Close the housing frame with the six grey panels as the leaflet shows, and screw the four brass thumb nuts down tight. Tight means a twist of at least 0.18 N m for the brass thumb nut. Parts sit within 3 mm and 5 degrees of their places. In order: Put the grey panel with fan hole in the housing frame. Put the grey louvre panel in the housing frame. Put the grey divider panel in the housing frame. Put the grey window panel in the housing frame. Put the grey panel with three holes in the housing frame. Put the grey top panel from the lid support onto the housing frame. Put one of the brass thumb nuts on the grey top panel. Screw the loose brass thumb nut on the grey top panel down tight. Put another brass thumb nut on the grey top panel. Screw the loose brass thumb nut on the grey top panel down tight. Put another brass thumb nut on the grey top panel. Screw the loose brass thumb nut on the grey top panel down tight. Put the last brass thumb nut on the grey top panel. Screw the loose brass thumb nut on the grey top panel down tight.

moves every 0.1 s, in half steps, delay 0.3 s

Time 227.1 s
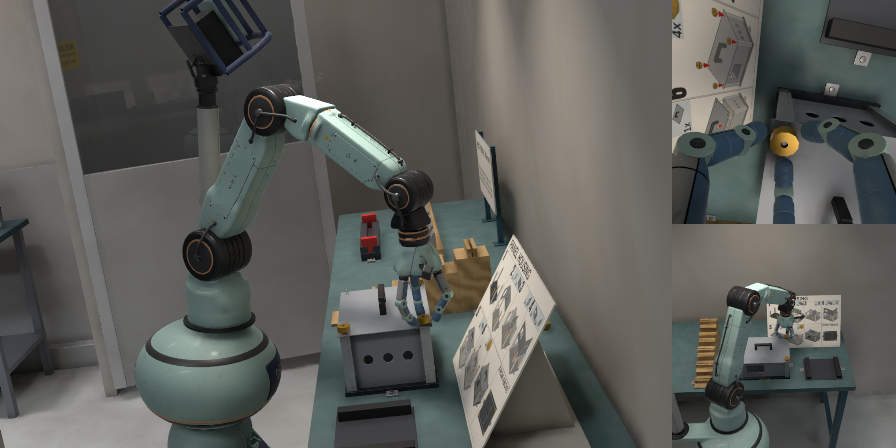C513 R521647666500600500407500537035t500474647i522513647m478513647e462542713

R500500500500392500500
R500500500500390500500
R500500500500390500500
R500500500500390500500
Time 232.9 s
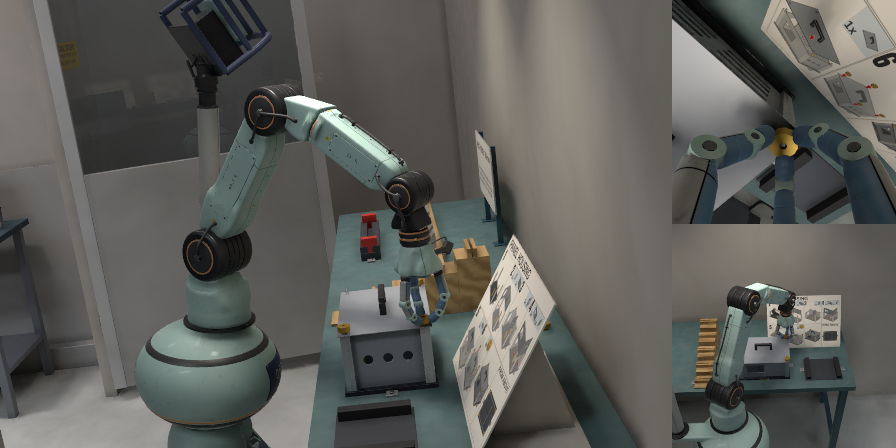C513 R521647666500600500516500401019t500483646i515509647m485509646e462543713

R501498502500532500500
R501498502500532500500m517484488
R501498502500532500500
R502498503500532500500
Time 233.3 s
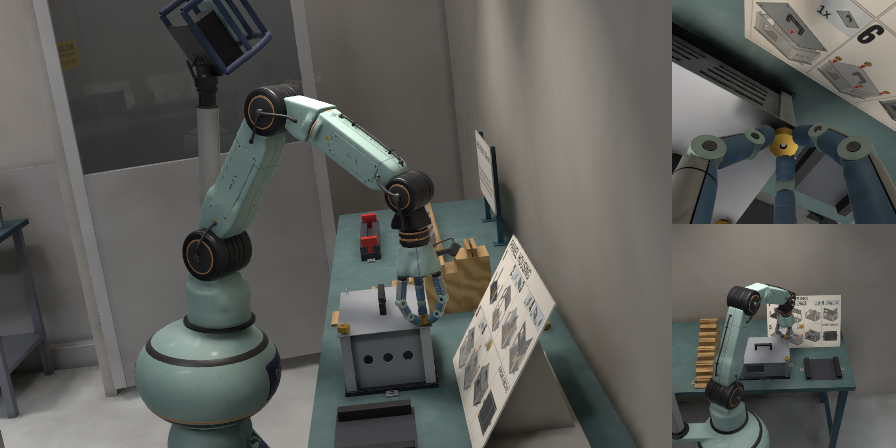C513 R521647666500600500492500400019t500482646i515508647m486510646e462543713

R502498503500532500500i477488486m516482488
R501498502500532500500
R501498502500530500500
R502498503500522500500
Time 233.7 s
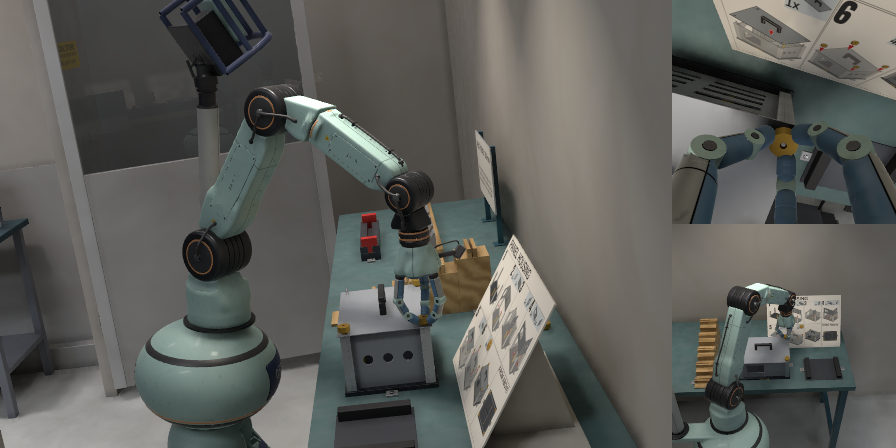C513 R521647666500600500465500406019t500483646i516507647m487511646e462543713

R502498503500516500500i476491486m514480488
R504498502500512500500
R503498501500510500500m513478488
R501498502500510500500
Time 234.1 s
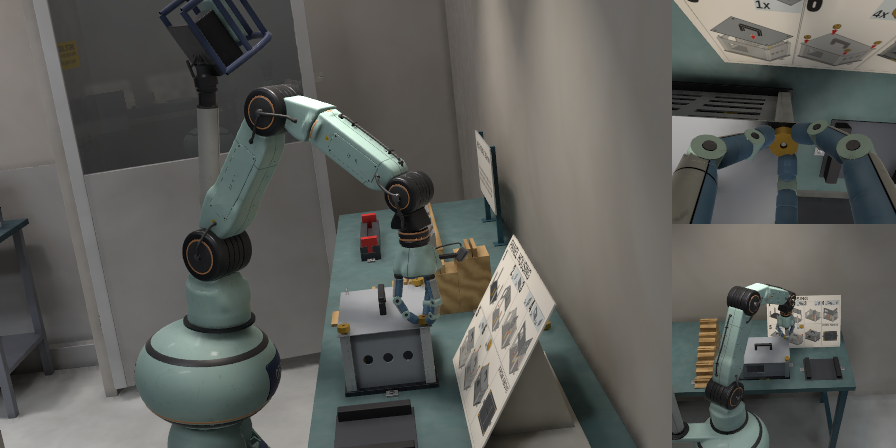C513 R521647666500600500449500414019t500482647i516506647m488511646e462543713

R502498503500512500500t501518491i475492486
R502498503500512500500t501518491m512477487
R501498502500512500500
R503498501500512500500t501518491i474493486m512476487
